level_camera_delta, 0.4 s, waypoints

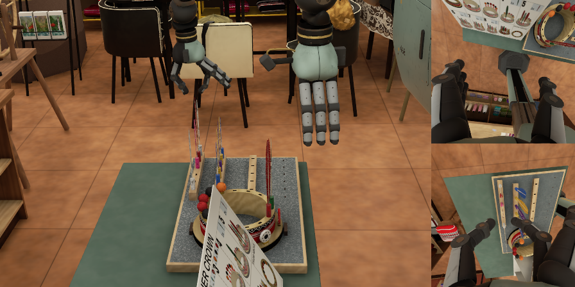R -98 653 1654, 5 100 -1, 99 -5 -9, 27, tips 0 -23 145, 23 103 129, 0 22 146, -23 103 129. L 155 469 1013, 0 100 0, -5 0 100, 126, tips 0 76 145, 23 -74 147, 0 -74 147, -23 -74 147. Base. Camera 1727, -2 45 89, 100 5 0

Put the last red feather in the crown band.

R500514499500500500491t500505500i500499500m500495500r500500500 L500500499500500500500 B500501500
